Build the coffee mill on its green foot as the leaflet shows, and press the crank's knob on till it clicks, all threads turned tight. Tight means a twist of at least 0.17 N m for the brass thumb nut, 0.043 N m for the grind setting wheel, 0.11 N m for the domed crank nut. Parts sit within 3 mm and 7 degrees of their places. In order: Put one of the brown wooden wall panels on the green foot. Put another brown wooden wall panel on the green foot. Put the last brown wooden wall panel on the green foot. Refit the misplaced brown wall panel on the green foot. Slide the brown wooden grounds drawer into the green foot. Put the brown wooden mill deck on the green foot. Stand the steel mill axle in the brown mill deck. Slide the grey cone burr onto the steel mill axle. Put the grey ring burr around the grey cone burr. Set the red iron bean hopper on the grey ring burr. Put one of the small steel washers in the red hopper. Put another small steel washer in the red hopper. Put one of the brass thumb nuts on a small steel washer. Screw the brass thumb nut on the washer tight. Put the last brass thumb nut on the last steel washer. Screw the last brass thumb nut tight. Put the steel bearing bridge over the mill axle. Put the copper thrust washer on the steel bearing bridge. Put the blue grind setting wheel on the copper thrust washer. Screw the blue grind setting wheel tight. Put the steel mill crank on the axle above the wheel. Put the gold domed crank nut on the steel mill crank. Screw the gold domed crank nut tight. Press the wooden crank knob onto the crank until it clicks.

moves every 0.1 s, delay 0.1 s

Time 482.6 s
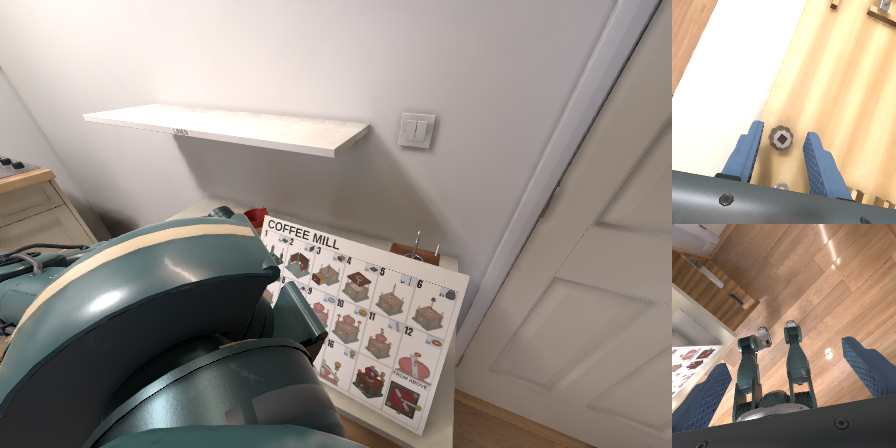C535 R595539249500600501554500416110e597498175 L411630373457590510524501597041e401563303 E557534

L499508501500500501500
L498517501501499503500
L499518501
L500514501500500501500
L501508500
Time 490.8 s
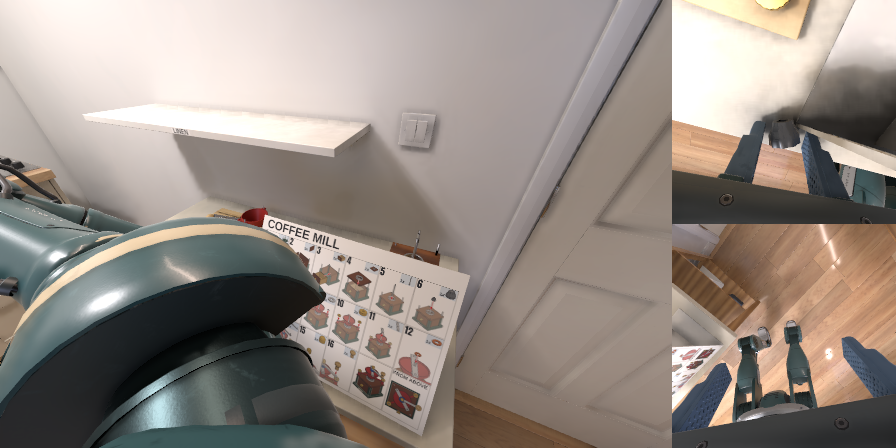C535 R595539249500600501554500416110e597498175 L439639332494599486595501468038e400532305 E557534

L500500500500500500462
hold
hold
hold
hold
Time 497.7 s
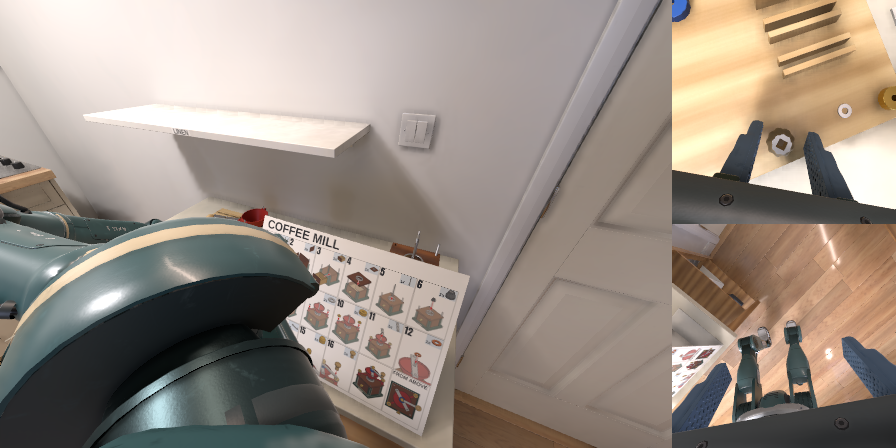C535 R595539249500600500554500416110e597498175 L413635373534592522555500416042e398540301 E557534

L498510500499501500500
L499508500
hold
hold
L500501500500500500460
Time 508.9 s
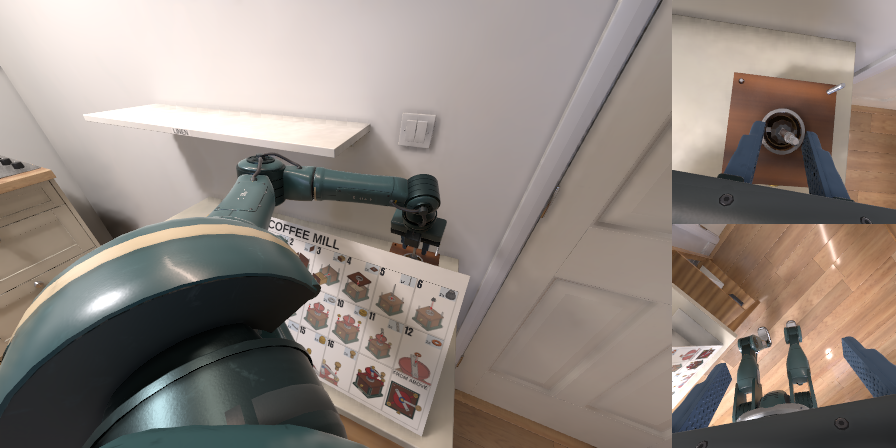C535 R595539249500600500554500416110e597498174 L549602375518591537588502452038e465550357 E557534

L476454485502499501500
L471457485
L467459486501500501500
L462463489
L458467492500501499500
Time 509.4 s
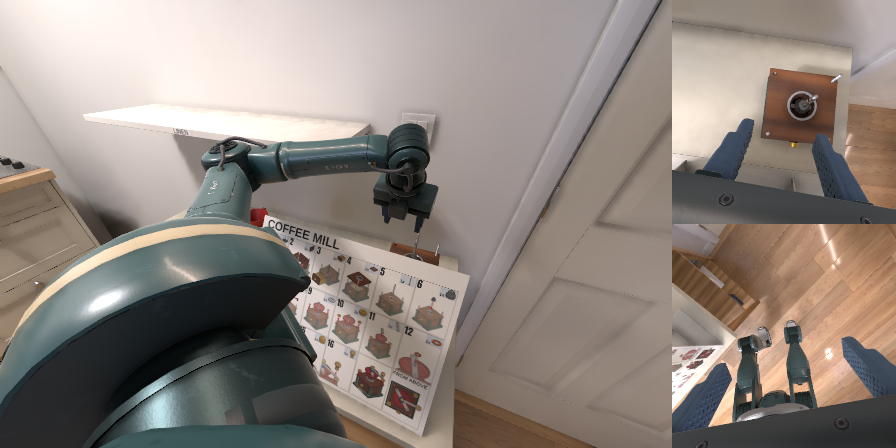C535 R595539249500600500554500416110e597498175 L535578367517590540588504453059e454543355 E557534

L454472496499501498500
L451476500498500498500
L450481505497499498500
L449486508497498497500
L447490510498496498500
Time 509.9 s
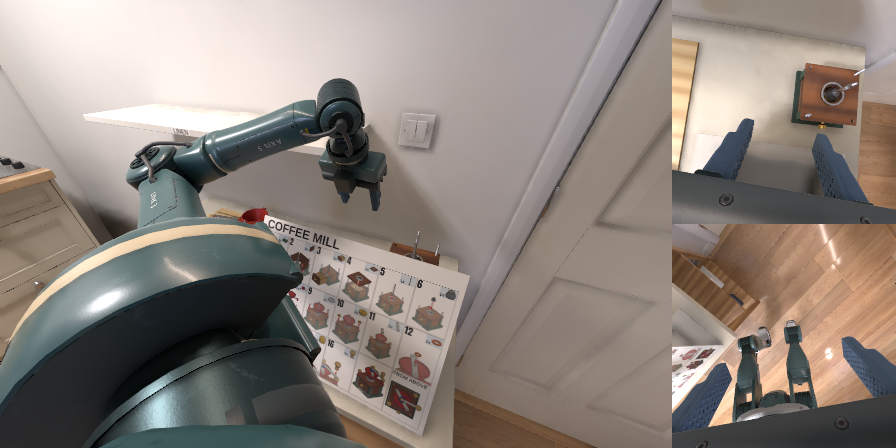C535 R595539249500600501554500416110e597498175 L509565367521590537588499453059e430543345 E557534

L446493511499493499500e465510467
L446498512499489500500e470513468
L446502513500485501500
L445506515501481502500
L445510515502478503500
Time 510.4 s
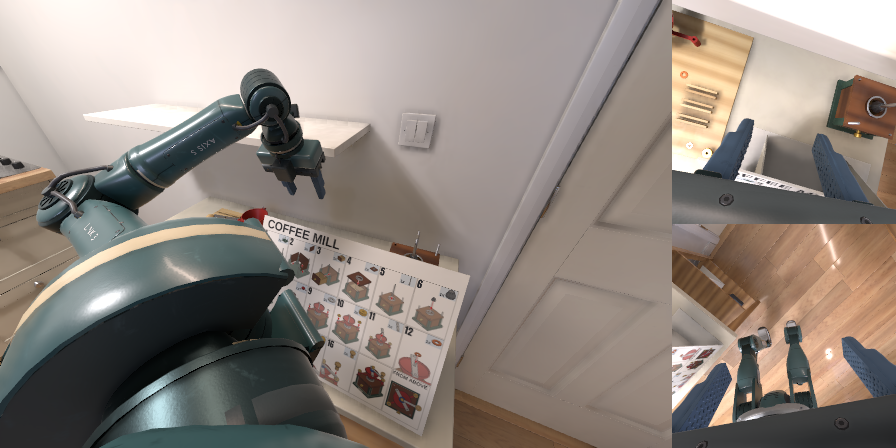C535 R595539249500600501554500416110e597498175 L480564373516591539595497470059e411548327 E557534

L446514516503476504500e483503472
L447518516504475504500e487504475
L449522517504475504500
L452525517505475504500
L455528518505477503500
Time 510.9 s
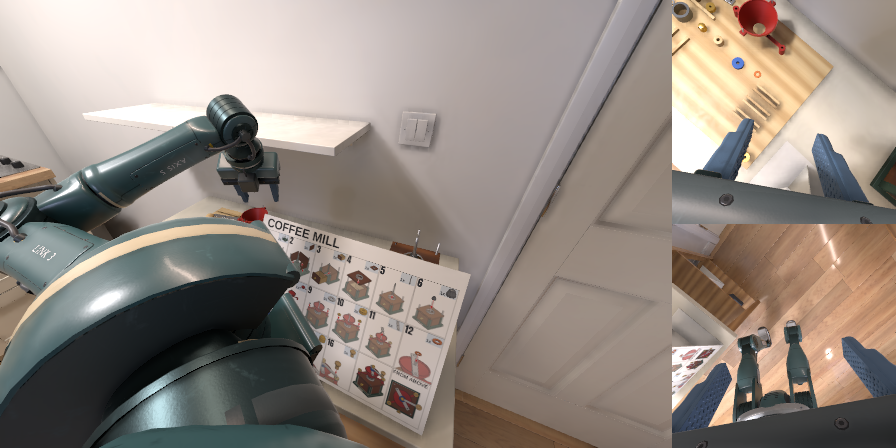C535 R595538249500600501554500416110e597498175 L451573381490588546599503515059e402549312 E557534

L458531518505480502500e496502488
L460534519504483502500e497506491
L463536521504485502500
L465537522503487501500
L467537523502489500500
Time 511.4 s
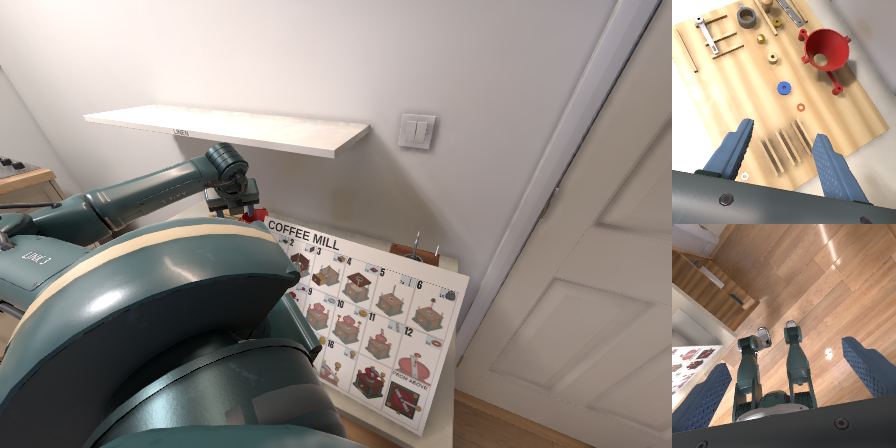C535 R595539249500600501554500416110e597498174 L429592391470584546588505548059e400550306 E557534

L468536524500492498500e504507509
L469536526498494497500e506509513
L471534529497496496500e509507519
L473532532496497495500e512505524
L475528535494499495500e517506530
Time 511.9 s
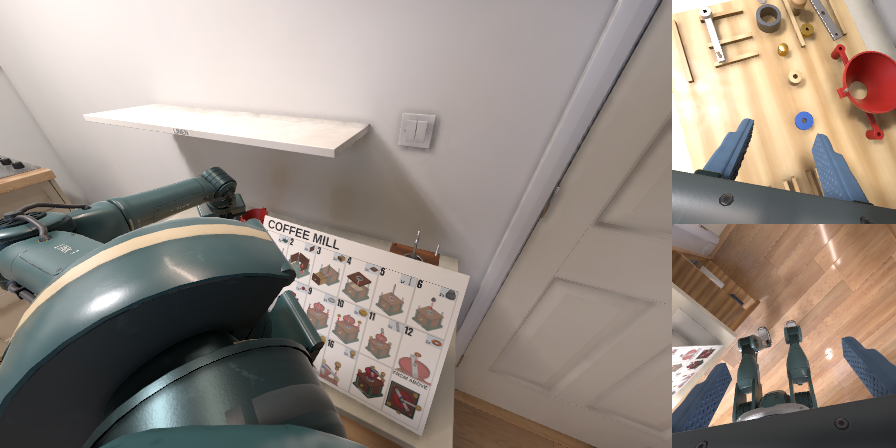C535 R595539249500600501554500416110e597498174 L411611404468586539581503559059e403553312 E557534

L478522538494500495500
L485512541495501495500
L491504541496501495500
L498496536498501497500
L502491529
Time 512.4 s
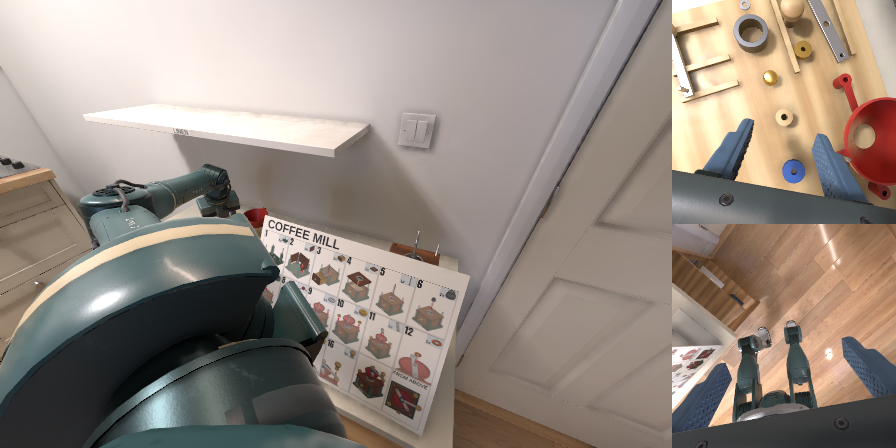C535 R595539249500600501554500416110e597498174 L401619424476592530581502559059e416553332 E557534

L503492517
hold
L501499501
hold
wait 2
B499502500
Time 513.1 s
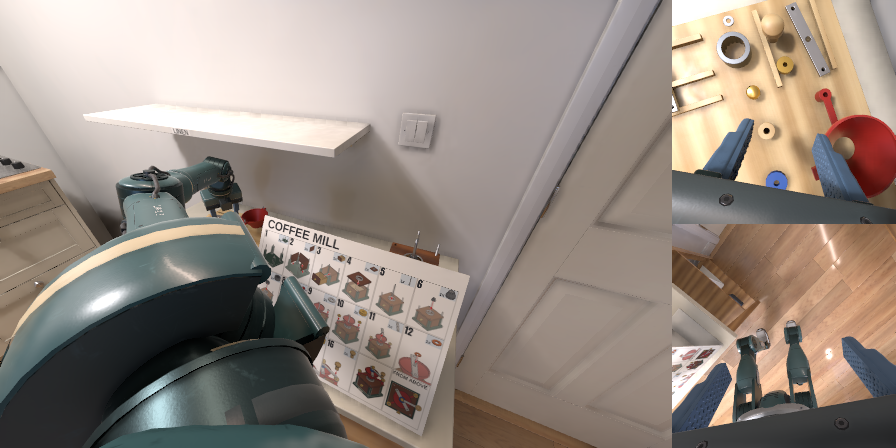C535 R595539249500600501554500416110e597498175 L402617430476592530581501558059e424551340 E557534

B495508501
B489516503
B483523504
B480528504
B479530505
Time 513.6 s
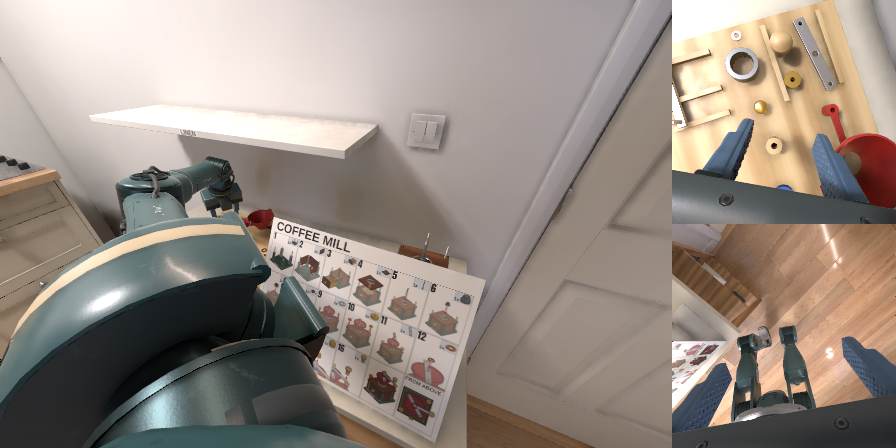C535 R595539249500600501554501416110e597498175 L402616430476592531581501558059e424551340 E557534

B479530505
B480528504
B484523503
B489516503
B495508502
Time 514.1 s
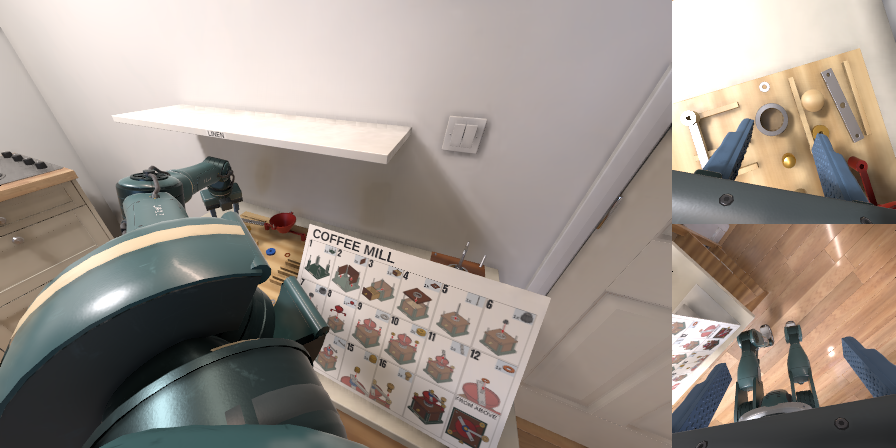C535 R595539249500600500554500416110e597498174 L402617430477592530581501558059e424551340 E557534

hold
hold
hold
hold
hold
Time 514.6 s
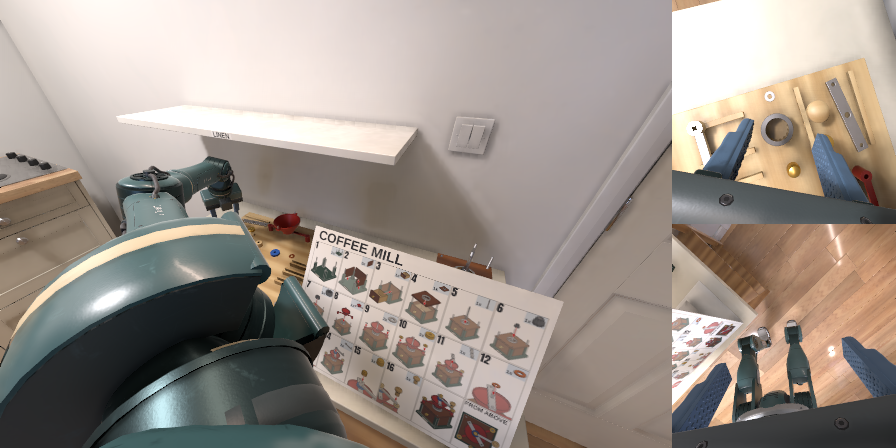C535 R595539249500600501554500416110e597498175 L402616430476592531581501558059e424551340 E557534

hold
hold
hold
Le501493502
hold
Le501493501
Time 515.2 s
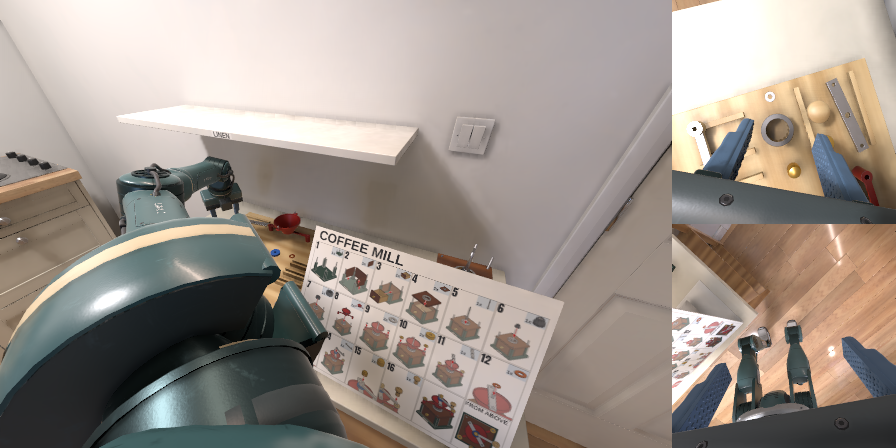C535 R595539249500600501554500416110e597498174 L402617430476592531581502558059e424550340 E557534

L500501500
Le501493502
hold
Le502493503
L501500500
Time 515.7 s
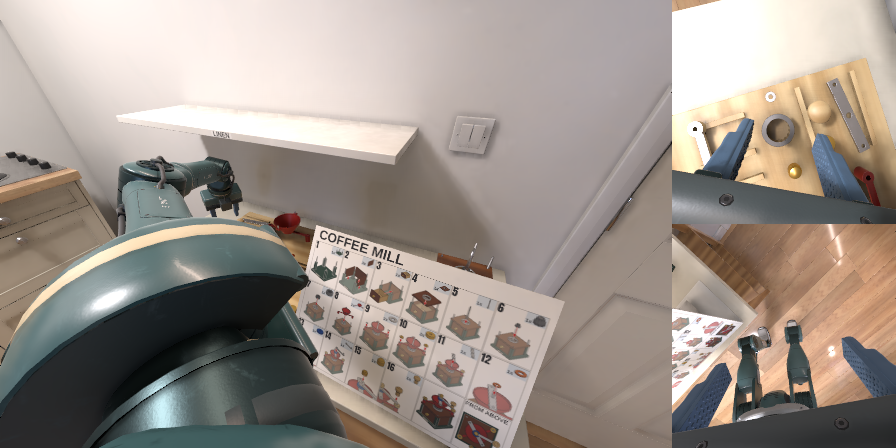C535 R595539249500600500554500416110e597498175 L402616430476592531581501558059e425547341 E557534

Re499499500 L500501499e503494502
Le501496502
hold
hold
hold
L499509500
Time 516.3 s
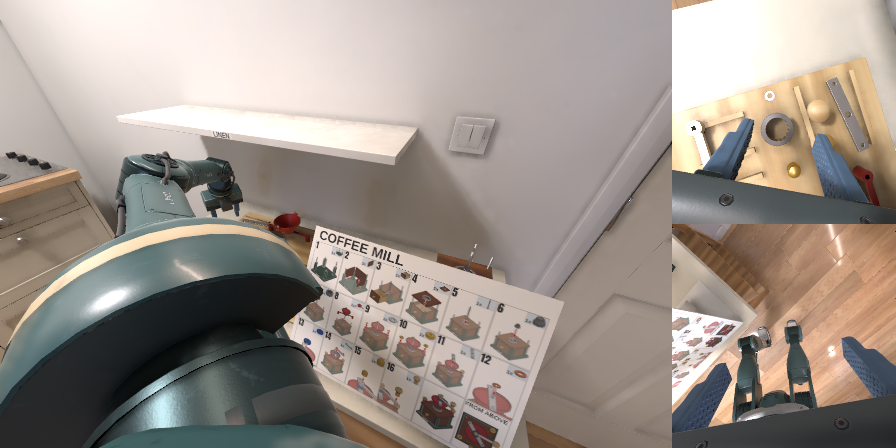C535 R595539249500600501554500416110e597497174 L402617430476592531581501558059e426544342 E557534

L498519500
L498525500
L498525501
L498522501
L498519501501500500500
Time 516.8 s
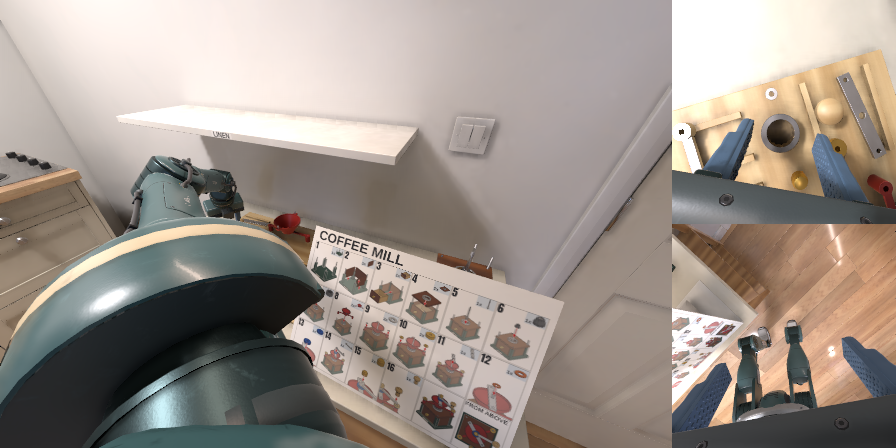C535 R595539249500600501554500416110e597497174 L402626430476592531581501558059e431547345 E557534

L499518500
L500517500
L500511500
L500504500
hold
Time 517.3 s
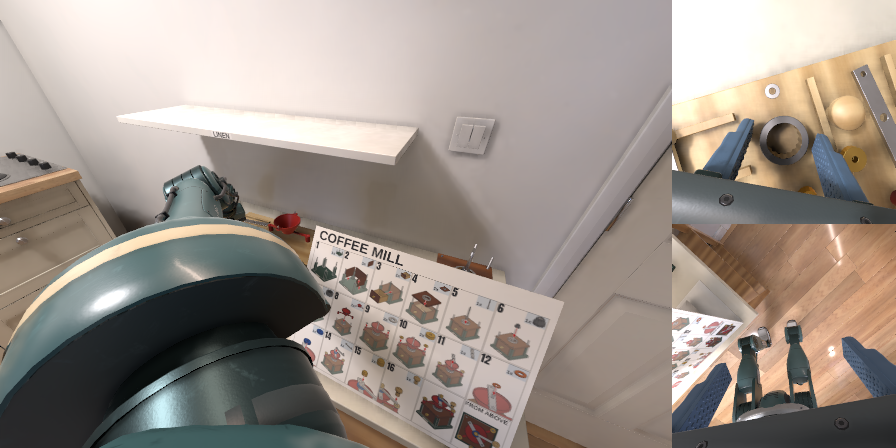C535 R595539249500600501554500416110e596497174 L401634431477592532582501558059e438553349 E557534

L501500500500500500460
L500500500500500500460
L500500500500500500460
L500500500500500500460
L500500500500500500490
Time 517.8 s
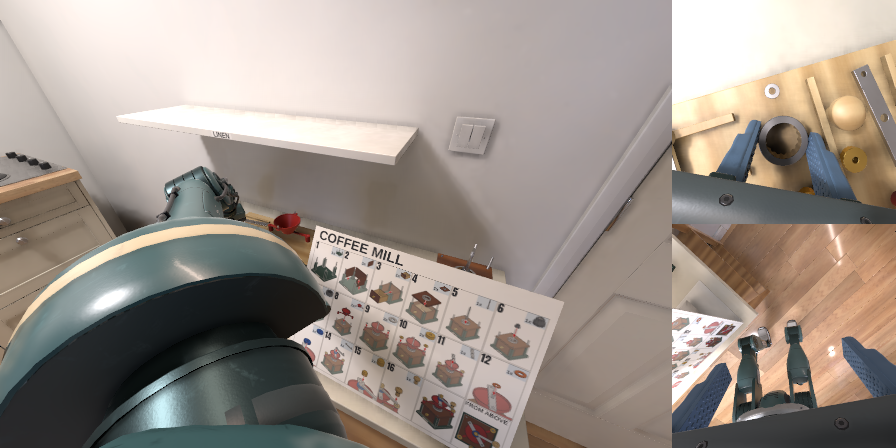C535 R595539249500600501554500416110e597497174 L402635431477592532582500558046e438553349 E557534

L500500500500500500490
L500500500500500500490
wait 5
L500488500
L501477500
L505470501499500502500
L511469503499499504500
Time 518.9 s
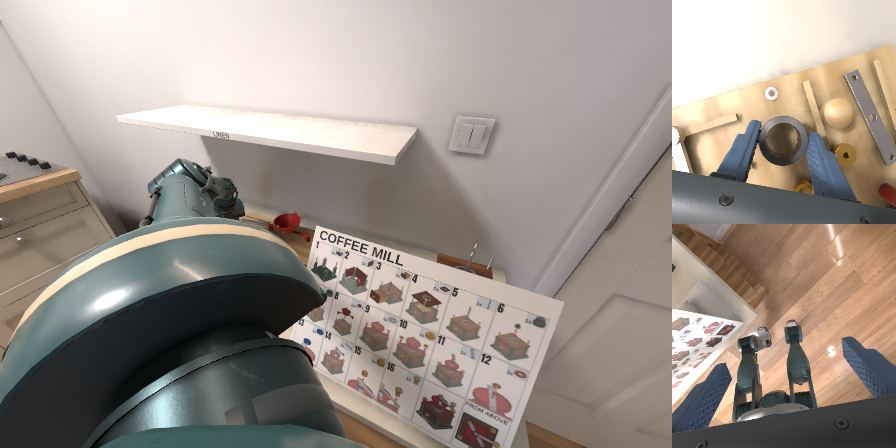C535 R595539249500600500554500416110e597497174 L402629430476592532581501558045e434549347 E557534

L519473507499498507500
L526481507500499510500
L534489504502499510500
L537491498505500508500
Re500500500 L535490489509501504500e481490487
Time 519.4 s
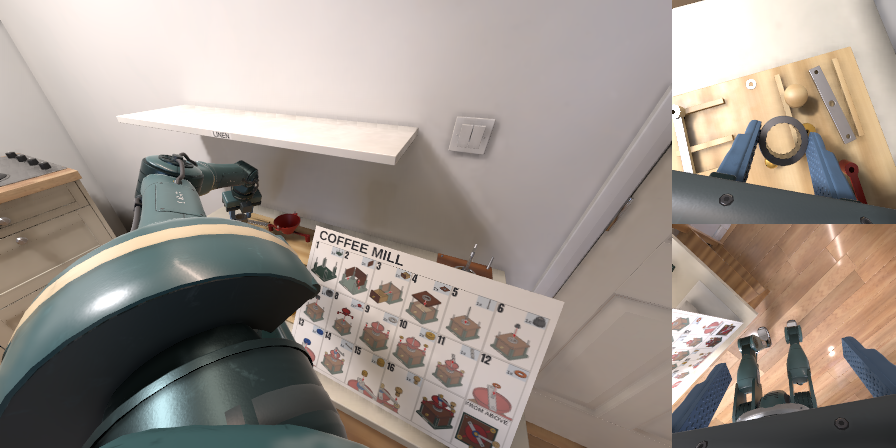C535 R595539249500600500554500416110e596497174 L415618432462587531579512561045e430546345 E557534

L532487480512502499500
L530482471514504495500
L532478464516505492500
L533476461515506490500
L534475461512506489500e472494463
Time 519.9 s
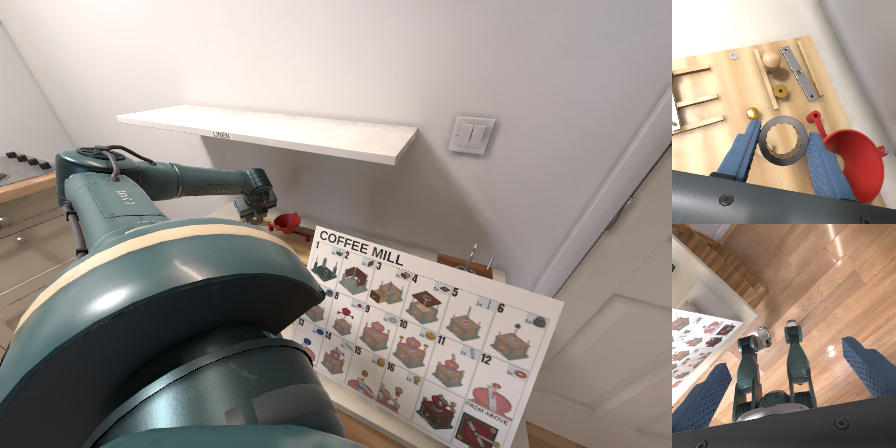C535 R595539249500600500554500416110e597497174 L433609419469578555582493556045e415539332 E557534

L534475462509505490500
L536475463506504491500
L539475465504504492500
L541476467502503492500
L542477469500503493500
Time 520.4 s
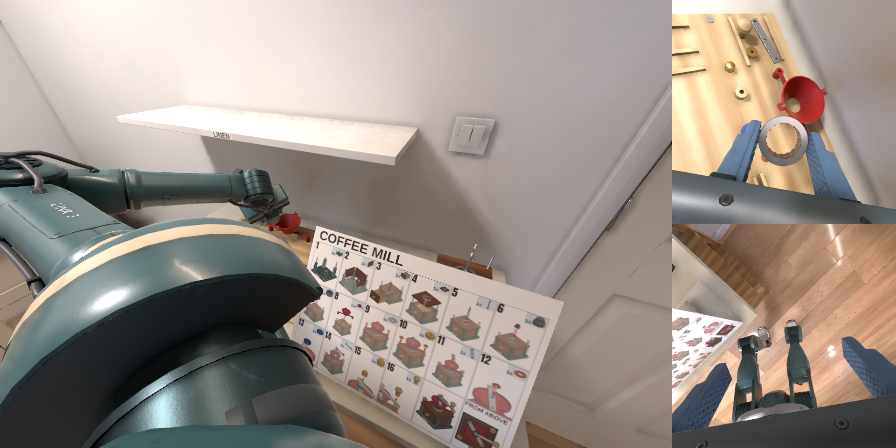C535 R595539249500600500554500416110e597497175 L452595400487572568584471547045e405536316 E557534

L543477471499503493500
L545478472498503493500
L546479472496502494500e510508519
L547479473495502494500e516509526
L548479474496503494500e521508530
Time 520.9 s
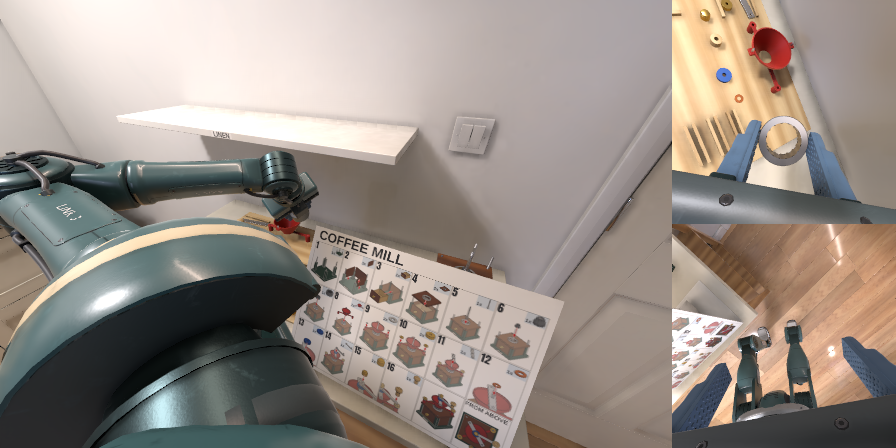C535 R595539249500600500554500416110e597497174 L476582385499575566581462544045e406537320 E557534

L549480475496503494500e526507534
L549481475495503494500e531507536
L550482476495503494500
L551483476495503494500
L551484476495502494500
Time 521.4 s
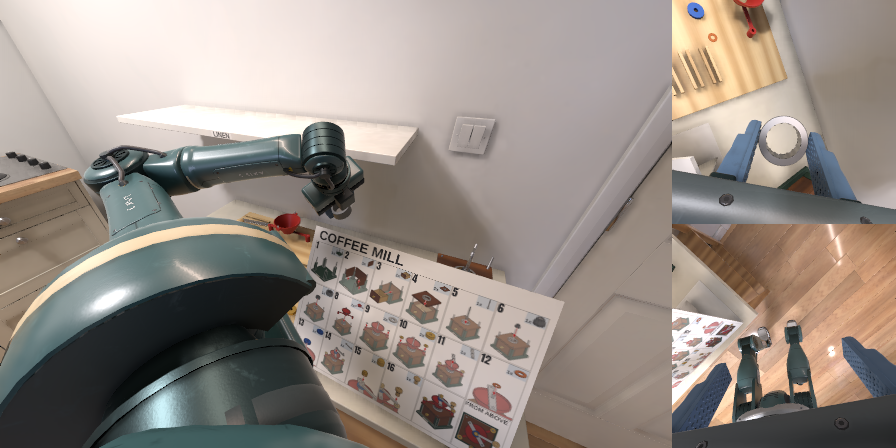C535 R595539249500600500554500416110e597497174 L503572372511580560579456544045e421542338 E557534

L552485477496502493500
L553487478496503493500
L553489479496503494500e553498521
L554491480496502495500e556495517
L555494481496502496500
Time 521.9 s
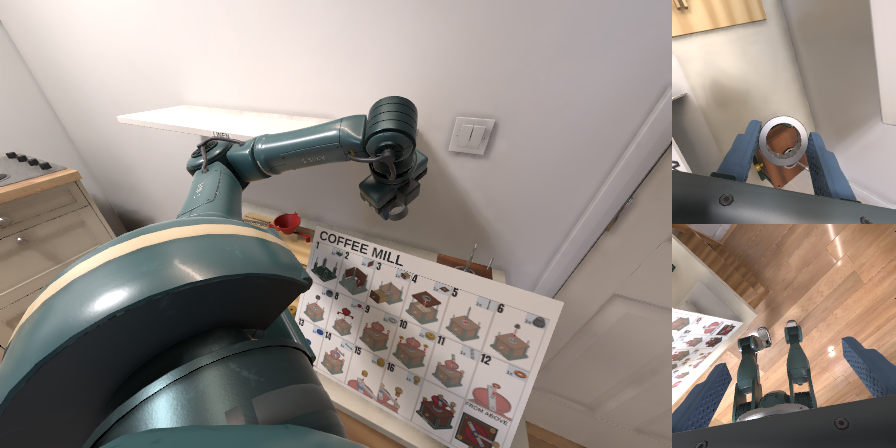C535 R595539249500600500554500416110e597498174 L532565360523582552575451544045e449543354 E557534

L555498485495501498500
L555502489495500501500
L553510495494499506500
L550516501494499511500
L545522508493497516500e556489488
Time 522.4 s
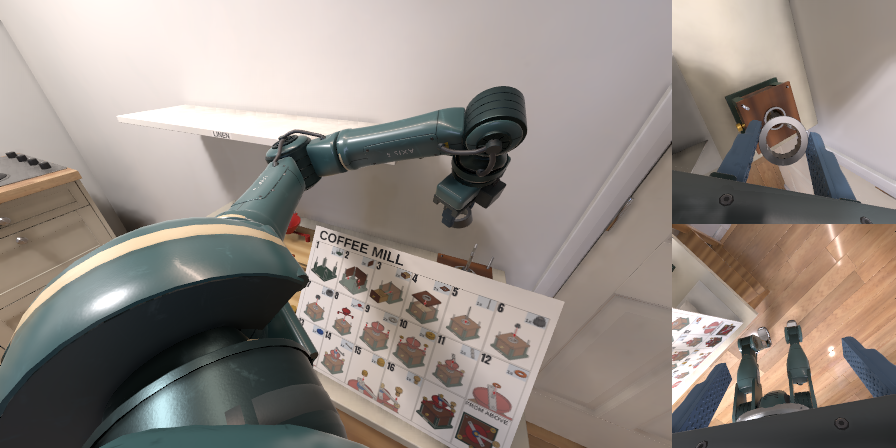C535 R595539249500600500554500416110e596497175 L561566354519588544577459549045e481541357 E557534

L539527514494496521500e556480482
L531527517495496522500e552483478
L524526519495496521500e552494474
L515523516497497516500
L507520510498498509500
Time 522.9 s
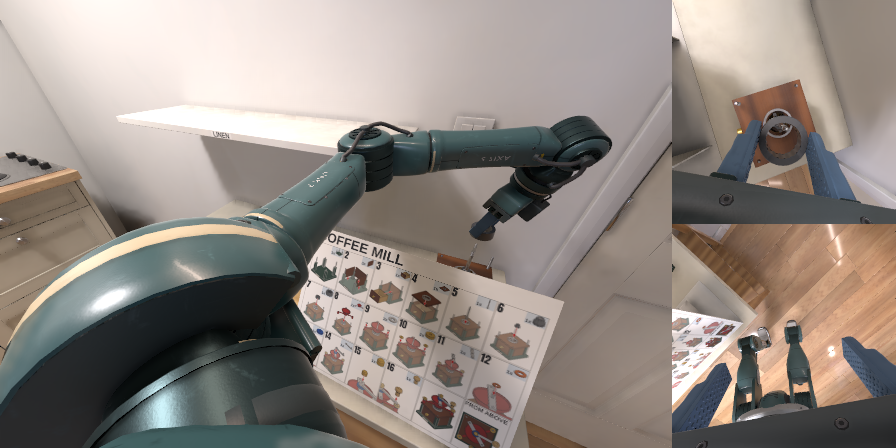C535 R595539249500600500554500416110e596497174 L578580362482593533581495558045e511535347 E557534

L502514505499499504500
hold
L500501501
hold
hold
L499501500
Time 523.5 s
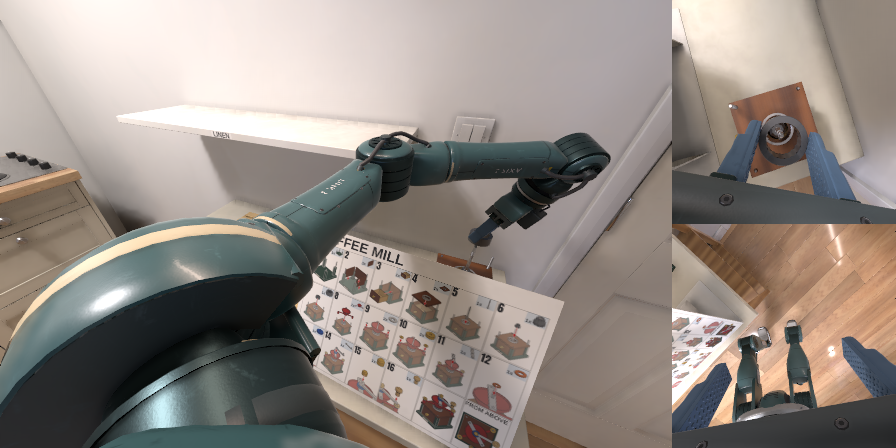C535 R595539249500600500554500416110e596497174 L580585364476592532581501559045e518538343 E557534

L499503500
L500511501
L500522501
L500532500
L500538500
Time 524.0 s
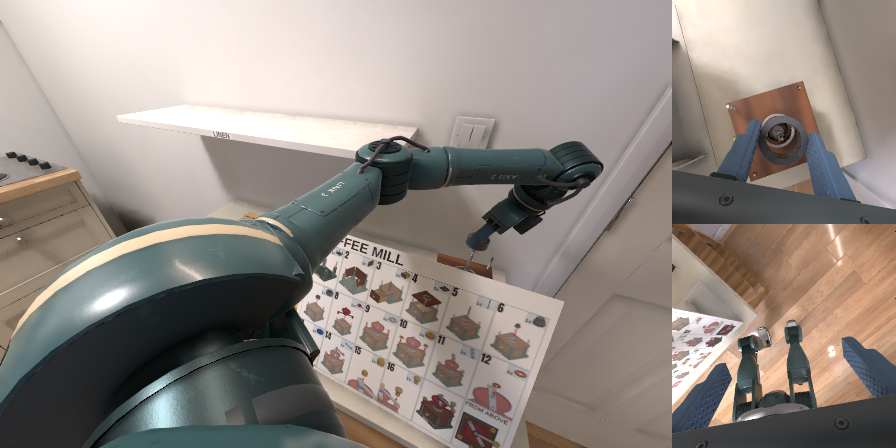C535 R595539249500600501554500416110e596497175 L580590364476592532581501559045e518540343 E557534

L500537500
L500530499
L500518499
L500507500
hold
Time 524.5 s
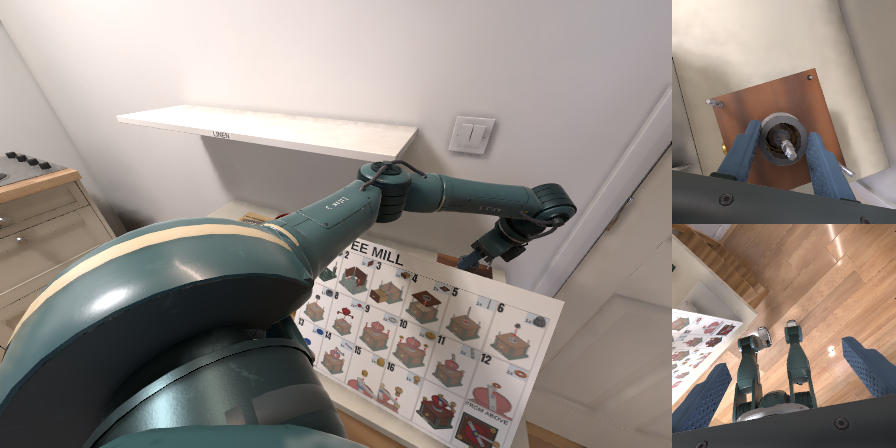C535 R595539249500600500554500416110e596497174 L579606364476592532581501559045e518548343 E557534

hold
L500501499
L500507499
L500513500501500500500
L500514500
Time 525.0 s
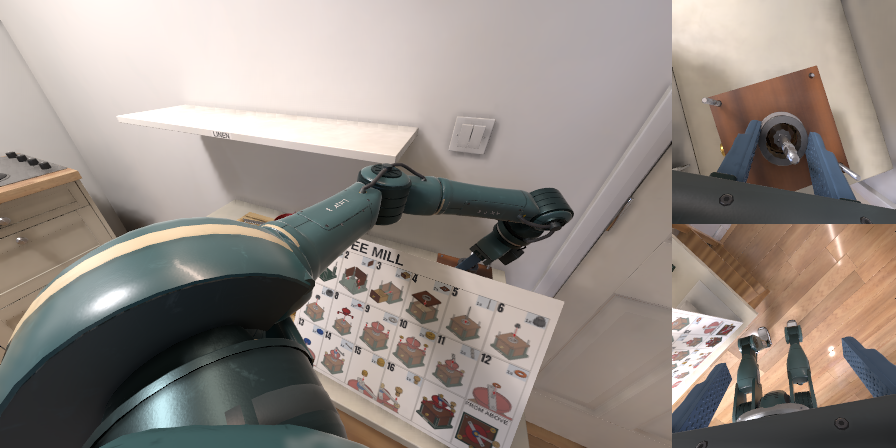C535 R595539249500600501554500416110e596497174 L580609364476592532581501559045e518549343 E557534

L500511500
L500506500
hold
hold
L500501500
L500503500500500500510
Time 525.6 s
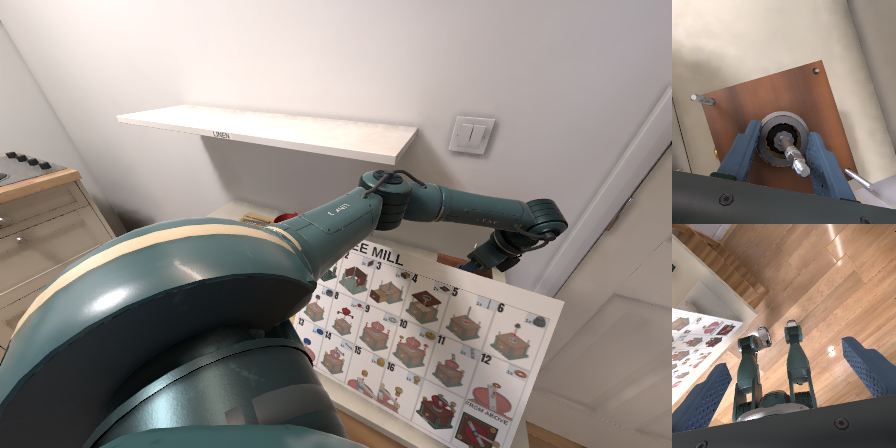C535 R595539249500600500554500416110e596497174 L580613364476591533581500559045e519551342 E557534

L500502500500500500507
hold
hold
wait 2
L500489500
L501476499501502500500
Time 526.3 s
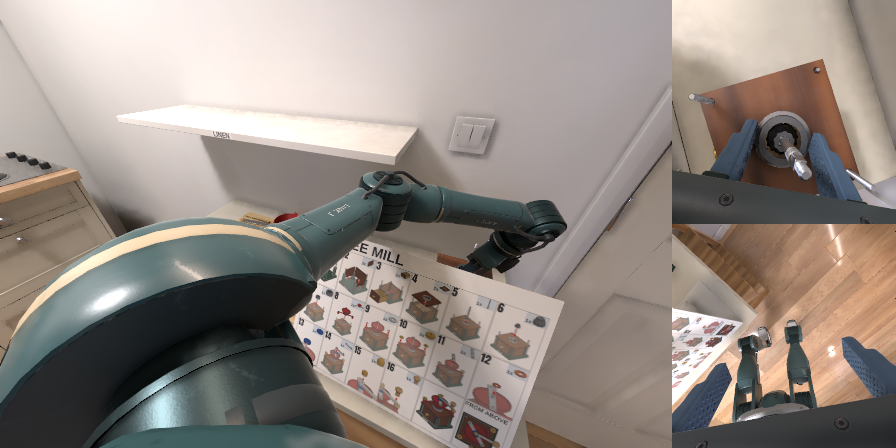C535 R595539249500600501554500416110e596497174 L580614364476591533581500559052e519552342 E557534

L503462496504507501500
L504453493508514502540
L502450491511520503540
L496453490511524504540
L486459492509526504540
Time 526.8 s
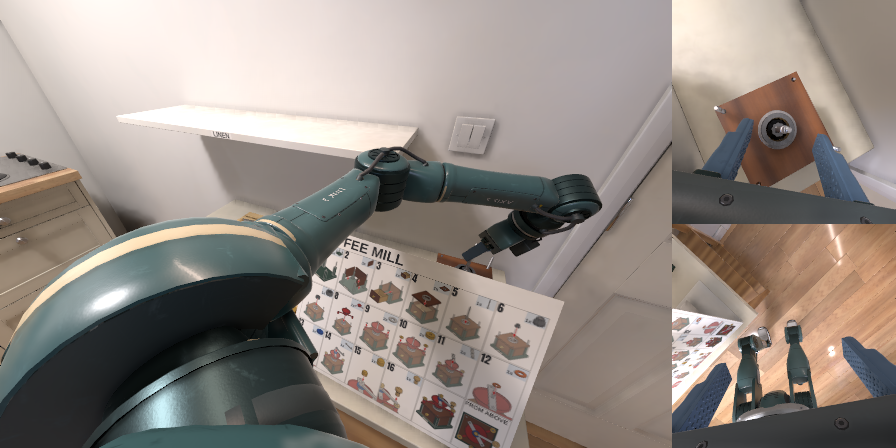C535 R595539249500600501554500416110e596497175 L581593361481587546591497542064e516541344 E557534

L477463494505526503537
L467468497501524502500
L459472500498522501500
L453477502497520500500e436491517
L450481503495517499500
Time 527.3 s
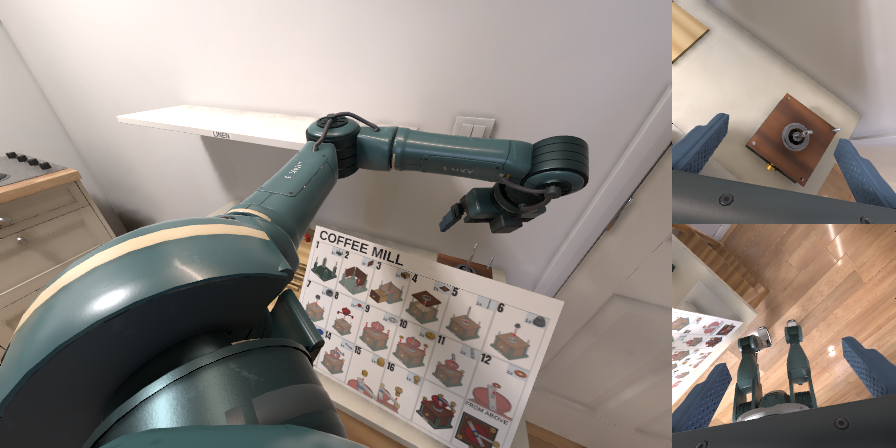C535 R595539249500600501554500416110e596497175 L567574359502582557600499497109e495532353 E557534

L449485504494514499500
L448488505495512499500
L448490506495509499500
L447492507495506499500
L446495508495504500500
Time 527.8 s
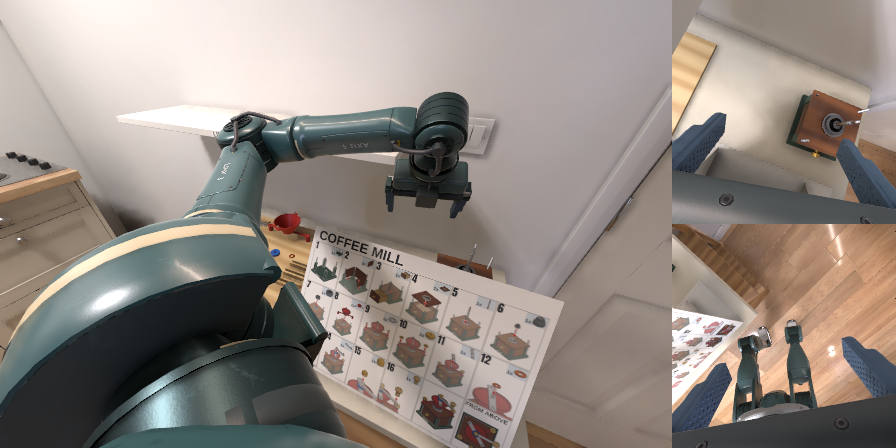C535 R595539249500600501554500416110e597497174 L540566361518586547596495472110e459534356 E557534

L446497508496502500500
L446500508497500500500
L445502509498498500500
L445504510498497501500
L445507511498496501500e462523467
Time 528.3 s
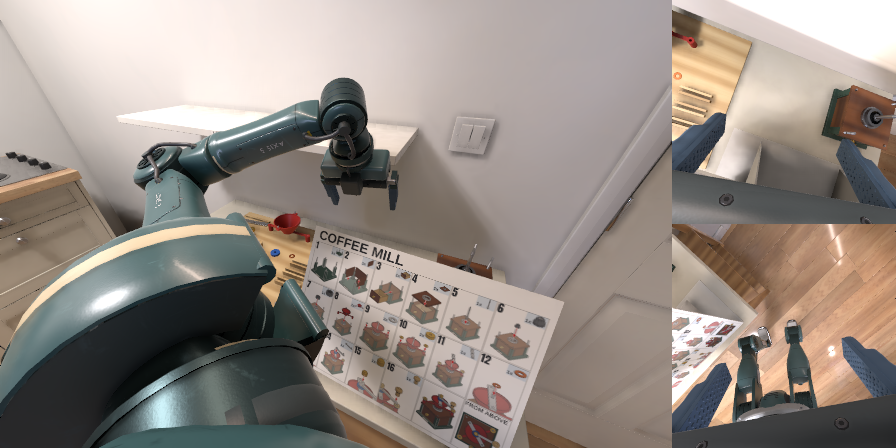C535 R595539249500600501554500416110e597497174 L510565365521589540595492469110e429544344 E557534

L446510512499495502500e464524465
L447513512500495502500e469523463
L448517512501496502500e472521460
L449520513502497503500e475519459
L452525515502499503500e479516459
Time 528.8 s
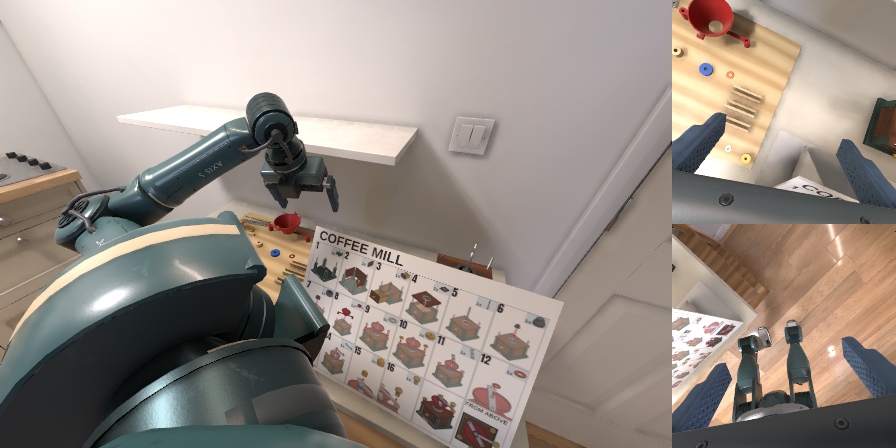C535 R595539249500600501554500416110e597497174 L481571370516590540597494476110e410557324 E557534

L456529518503501503500e483513461
L462534521503504503500e488513466
L467537523503506503500e492511473
L474539527503506502500e496508483
L479540531503506502500e500506495
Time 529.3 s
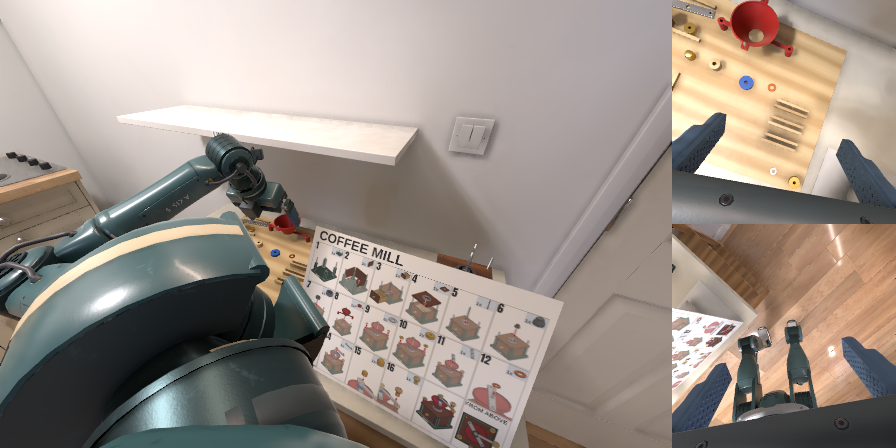C535 R595539249500600501554500416110e597497174 L459588380513589544596500472110e402564305 E557534

L484538536502506501500e503504506
L489536540501506500500e507504516
L493532543501504500500e510501524
L497528546501503500500e514499531
L501523550500502499500e519496539
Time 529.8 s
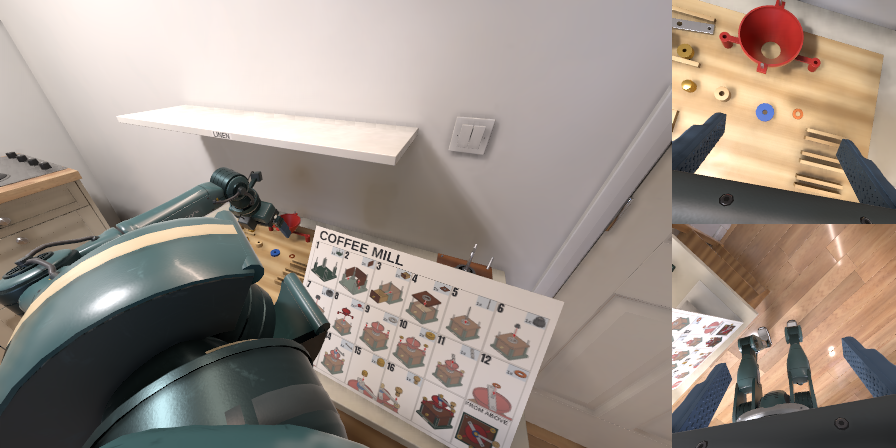C535 R595539249500600501554500416110e597497174 L450609399516588544592502462110e405566309 E557534

L505518553500502498500e523493542
L509511553500501499500e528489545
L512503551
L512496542
L510493531
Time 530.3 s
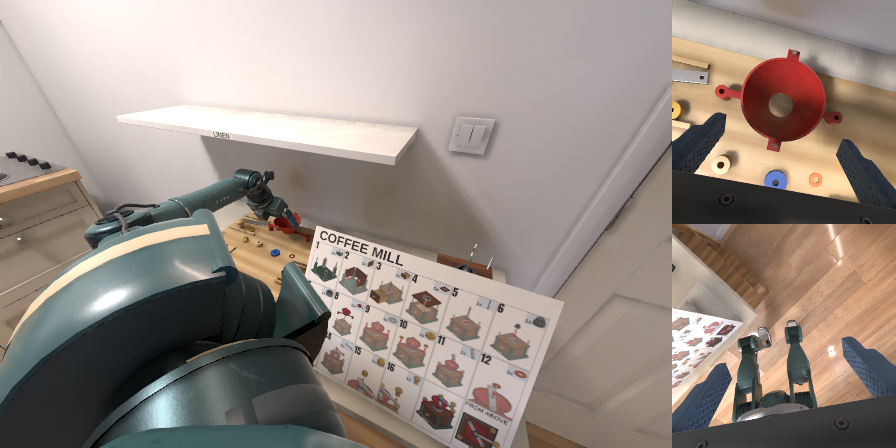C535 R595539249500600501554500416110e597497174 L452618426519588543591500459110e417562331 E557534

L506494517
hold
hold
hold
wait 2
L501510500500501500500e502494503
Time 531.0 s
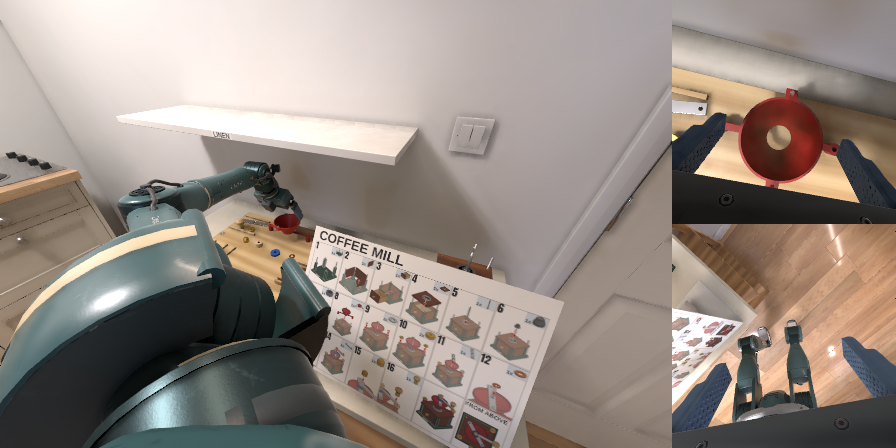C535 R595539249500600501554500416110e597497174 L454616434519588543591500459110e424557339 E557534

L502520500499501500500e506490507
L500521500e506490506
L500516500e505491504
L500509500
L500503500
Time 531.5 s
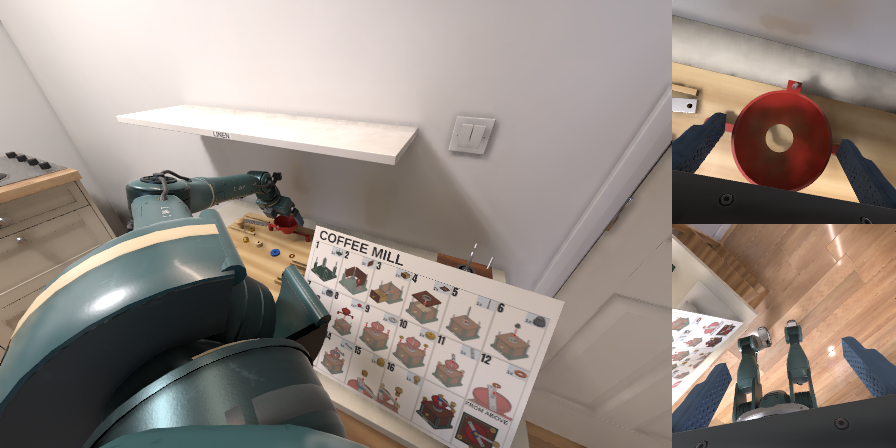C535 R595539249500600500554500416110e596497174 L454624434519588543591500458110e426552341 E557534

hold
L500499500500500500460
L500499500500500500460
L500500500500500500460
L500500500500500500460
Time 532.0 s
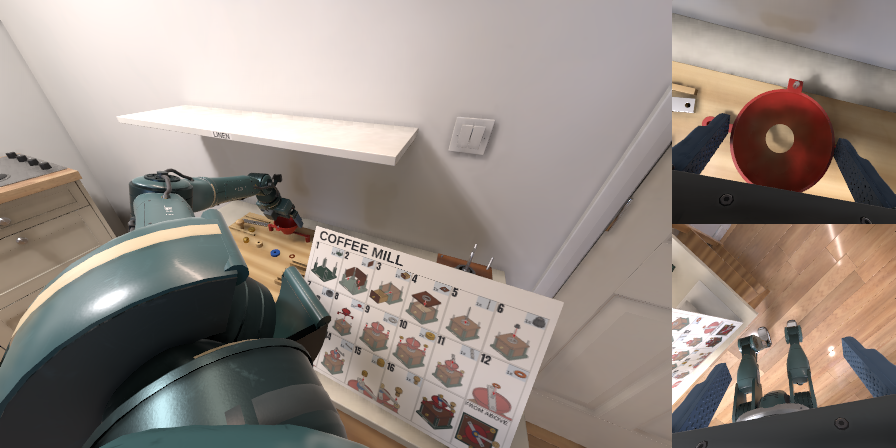C535 R595539249500600500554500416110e597497174 L454624434519588543591500459099e426552342 E557534

L500500500500500500490
L500500500500500500490
L500500500500500500490
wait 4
L501491500
L501482499
L503479497e492498493
L505483494501499500500
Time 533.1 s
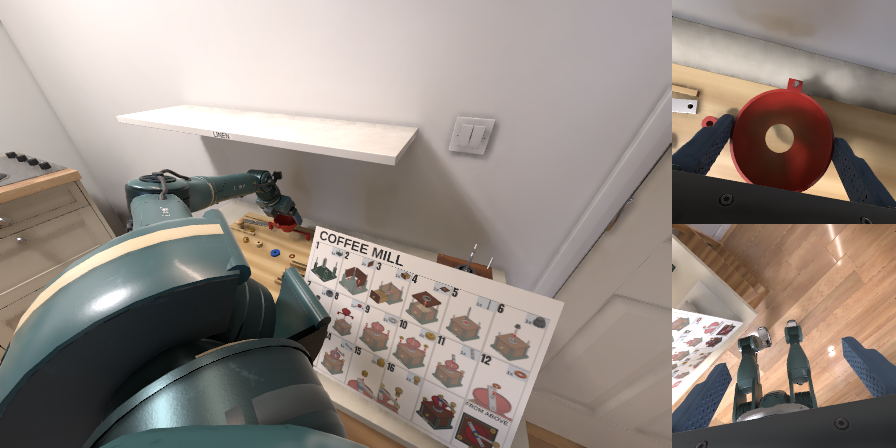C535 R595539249500600500554500416110e597497174 L455621434519588543591500459096e425553340 E557534

L514489488503498500500
L523493480505497499500
L532494472506496498500
L538494468506496498500e487505486
L542493467505495497500e493505492
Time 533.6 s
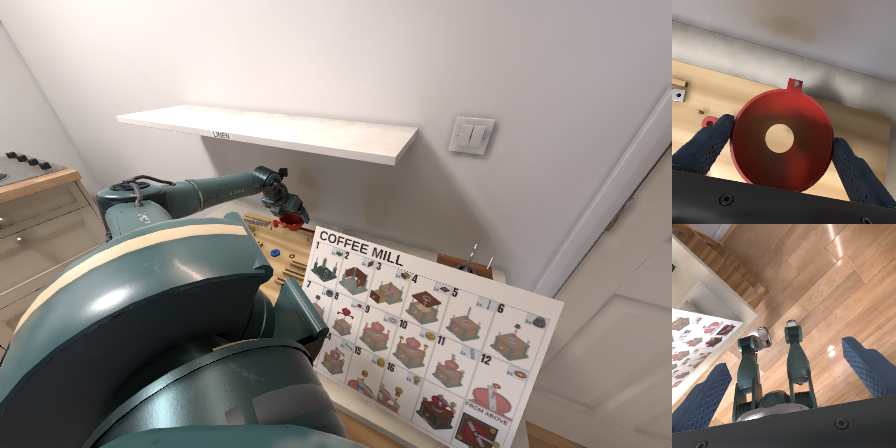C535 R595539249500600500554500416110e597497174 L464616426517585549593502463096e418553334 E557534

L542491467503495497500e498501498
L542487468502495496500e502500502
L543484469501495496500e506500506
L544483471500494495500
L545485473499493495500
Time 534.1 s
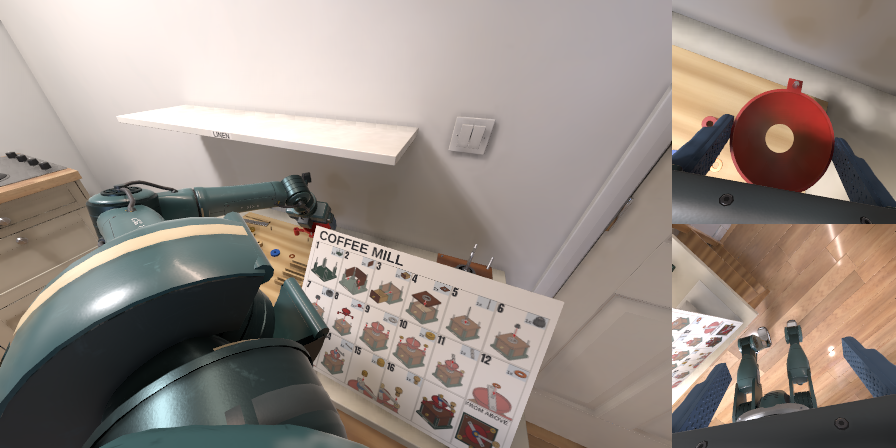C535 R595539249500600500554500416110e597497174 L486610409516581557596500472096e418554334 E557534

L547487475500492496500
L548490477500491497500
L548494478501490497500
L548497479501490496500
L549498479501490497500
